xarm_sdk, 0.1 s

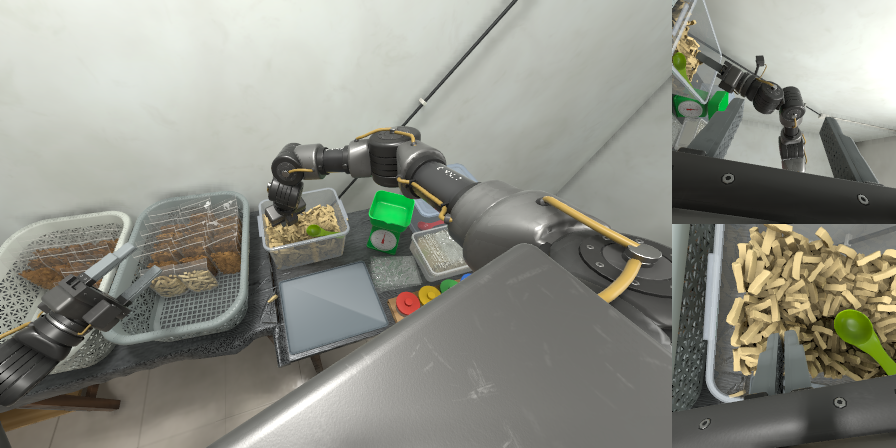R 641 -151 194, 33 3 -94, 10 -100 0, 4. L 512 166 411, 50 -86 0, 0 0 100, 75. Base. Head -30 52. Camera 116 -37 838, 53 -31 -79, -50 -87 0
right.set_servo_cartesian([641.4, -150.8, 194.0, -180.0, -19.5, 5.5])
right.set_gripper_position(29)
left.set_servo_cartesian([512.1, 166.3, 410.7, 89.9, 0.1, 30.3])
left.set_gripper_position(577)
base.move(0.0, 0.0, 0.0)
head.move(-30.1, 51.9)

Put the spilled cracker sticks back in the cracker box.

right.set_servo_cartesian([651.7, -153.1, 160.8, -180.0, -19.9, 5.5])
right.set_gripper_position(47)
left.set_servo_cartesian([511.8, 165.6, 411.0, 89.9, 0.1, 30.3])
base.move(0.0, -0.2, 0.0)
